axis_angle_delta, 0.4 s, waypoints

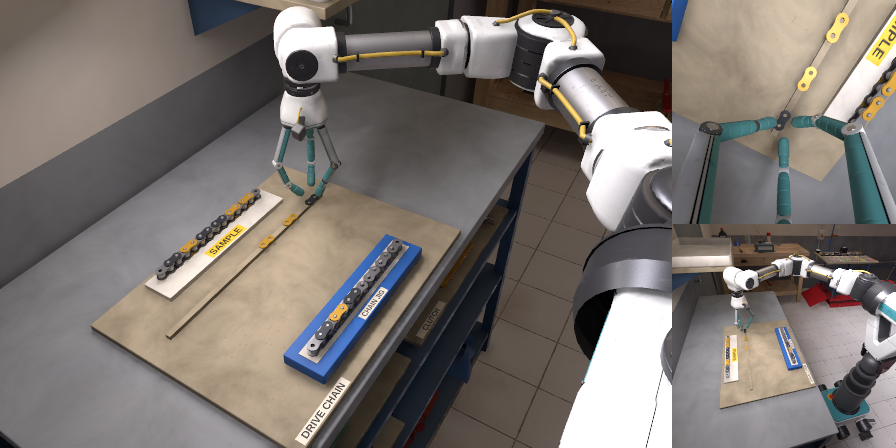R 627 -374 48, 0 0 -100, 100 -1 0, 24, tips 0 -18 200, 16 9 200, -17 9 200. Base. Camera 104 314 694, 43 -63 -65, -84 -54 -3

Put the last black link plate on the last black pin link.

position: 0.2 0.1 -1.7; gripper: 0.9; thumb: 0.0 0.9 0.0; index: -0.6 -0.4 0.0; middle: 0.8 -0.3 0.0
base: 0.0 0.0 0.0
